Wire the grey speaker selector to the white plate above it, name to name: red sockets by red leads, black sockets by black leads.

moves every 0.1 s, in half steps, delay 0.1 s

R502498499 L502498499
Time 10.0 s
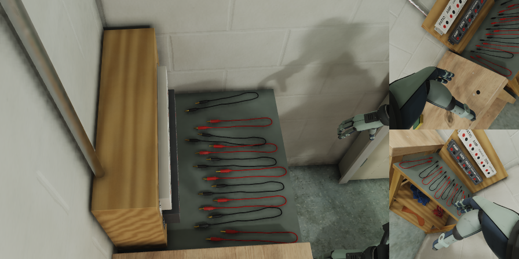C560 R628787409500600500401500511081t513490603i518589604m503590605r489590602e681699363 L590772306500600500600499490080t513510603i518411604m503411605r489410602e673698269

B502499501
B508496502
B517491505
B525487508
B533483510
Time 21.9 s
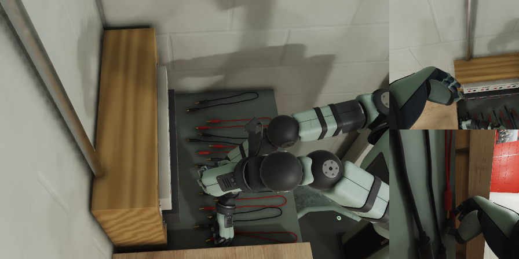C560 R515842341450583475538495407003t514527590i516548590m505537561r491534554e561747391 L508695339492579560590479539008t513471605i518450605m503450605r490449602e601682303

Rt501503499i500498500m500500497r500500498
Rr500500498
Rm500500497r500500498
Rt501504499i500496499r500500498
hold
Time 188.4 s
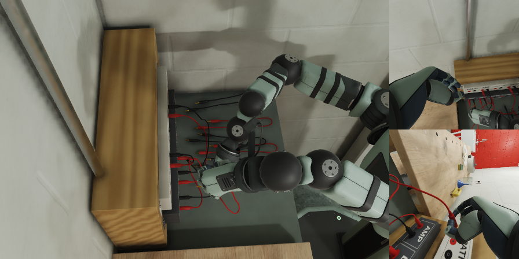C560 R505770357445583496507500400002t514528590i516548592m505538553r492536547e566738438 L508695339492580560590479539008t513471605i518450605m503450605r490449602e601683304

R442524493
R462526496t503514493i501487493
R477516498
R490508501t503510495i501491495
Rt502506497i501494497
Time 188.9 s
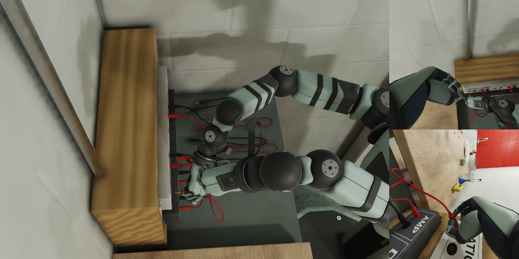C560 R492776356444583495509500400001t514529590i515547592m505538553r492536547e562738427 L508695339492580560590479539008t513471605i518450605m503450605r490449602e601682303

hold
hold
hold
R502498499
R497500497
R495500495
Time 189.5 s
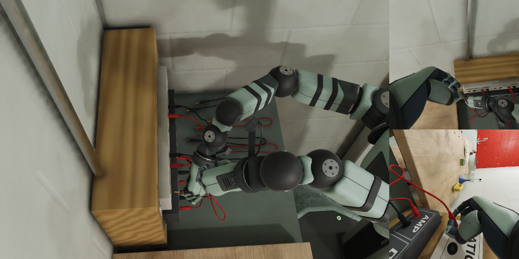C560 R492776356444583495509500400002t514528590i515548592m505538553r492536547e562738427 L508695339492580560590479539008t513471605i518450605m503450605r490449602e601682303

R495500495
R493500498
R491498498
R494498500
hold
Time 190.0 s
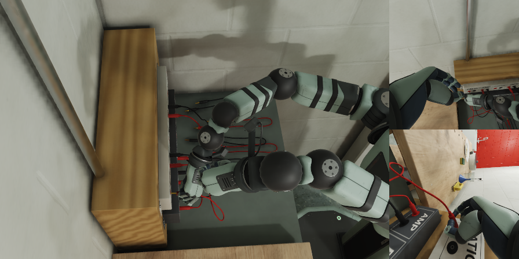C560 R489776355444583495509500400002t514528590i515548592m505538553r492536547e562738424 L508695339492580560590479539008t513471605i518450605m503450605r490449602e601682303

R502498499
hold
hold
hold
R500492500
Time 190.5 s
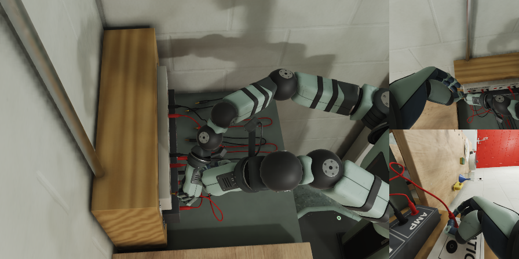C560 R488776355444583495509500400002t514528590i515548592m505538553r492536547e562737424 L508695339492580560590479539008t513471605i518450605m503450605r490449602e601682303

R498484499
R493488498t501508497i501493496
R489494499t501509496i502492495
R489498499t501511495i502490494
R492500500t501512494i502489494
